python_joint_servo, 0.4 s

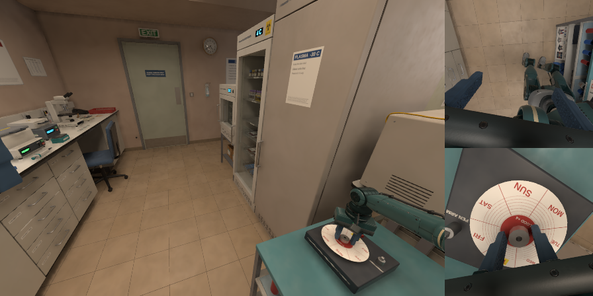R joints 64 53 -79 54 83 -73 -150, 518 -486 80, 0 0 -100, 49 87 0, 39. L joints 170 62 -120 113 -41 115 -127, 260 290 553, 0 0 -100, 0 -100 0, 110. Torso joints 487. Base. Camera 122 -1 649, 91 -1 -41, -1 -100 0
right.servo_j([1.122, 0.931, -1.384, 0.941, 1.455, -1.273, -2.623])
right.gripper.move(0.039)
left.servo_j([2.960, 1.076, -2.094, 1.971, -0.709, 2.009, -2.218])
left.gripper.move(0.110)
torso.move(0.487)
base.move(0.000, 0.000, 0.000)

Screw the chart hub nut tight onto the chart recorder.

right.servo_j([1.114, 0.930, -1.368, 0.940, 1.445, -1.279, -2.667])
right.gripper.move(0.020)
